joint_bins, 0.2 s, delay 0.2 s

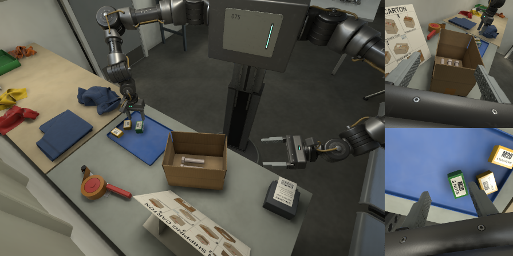R joints 88 64 -122 105 -55 -13 -72, 424 -470 150, 6 -3 -100, 35 -94 5, 62. L joints 84 60 -123 109 12 24 -114, 501 192 320, 25 -93 -26, -97 -26 0, 90. Torso joints 902. Base. Camera 945 132 941, -56 -29 -78, -41 91 -4

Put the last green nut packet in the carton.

127 128 128 127 129 129 125 145 128 128 128 128 128 128 128 208 128 128 128 128
